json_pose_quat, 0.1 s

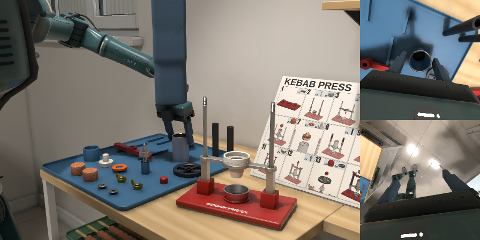R 378 -325 383, 0 0 -100, 0 -100 0, 110. L 408 543 76, 17 19 -97, 74 -67 0, 66. Base. Camera 376 -652 425, 3 97 -24, 100 -3 -2
{"right": {"position": [0.378, -0.325, 0.383], "rotation": [0.000, 1.000, -0.001, 0.000], "gripper": 0.110}, "left": {"position": [0.408, 0.543, 0.076], "rotation": [0.053, -0.906, -0.402, -0.118], "gripper": 0.066}, "base": [0.000, 0.000, 0.000]}

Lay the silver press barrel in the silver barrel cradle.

{"left": {"position": [0.408, 0.542, 0.076], "gripper": 0.041}}
